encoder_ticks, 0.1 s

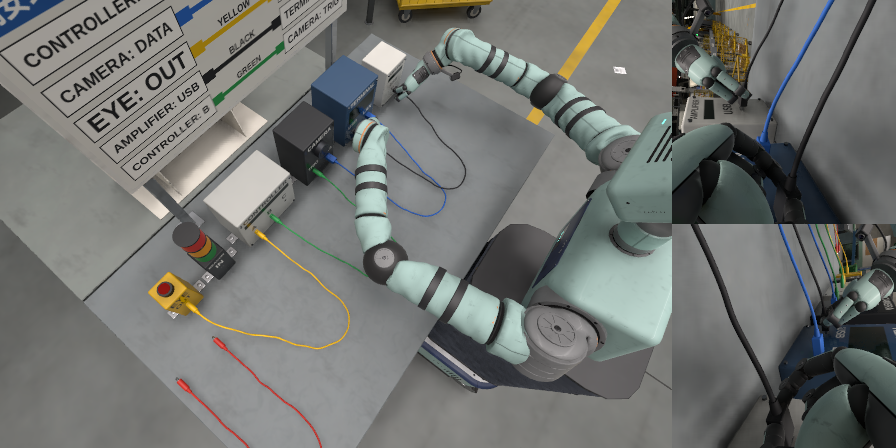R joints 65 55 -30 75 112 -72 -62, 682 -247 44, 58 0 -82, 1 100 1, 6, tips 15 25 90, 19 50 92, 6 38 53. L joints 90 29 -60 67 90 -53 -34, 683 -46 45, 57 -1 -82, 0 100 -1, 6, tips 16 -25 90, 15 -51 91, 6 -38 52. Torso joints 165. Base. Camera 381 482 821, 22 -32 -92, -79 -61 2
2784,2671,1705,2899,3325,1225,1339,6,15,25,90,19,50,92,6,38,53,3067,2380,1360,2811,3072,1444,1665,6,16,-25,90,15,-51,91,6,-38,52,165,0,0,2048

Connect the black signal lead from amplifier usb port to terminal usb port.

2792,2663,1705,2878,3334,1217,1325,0,18,47,78,20,29,77,6,38,53,3067,2371,1365,2788,3088,1443,1636,0,17,-47,78,19,-31,78,6,-37,53,165,0,0,2048
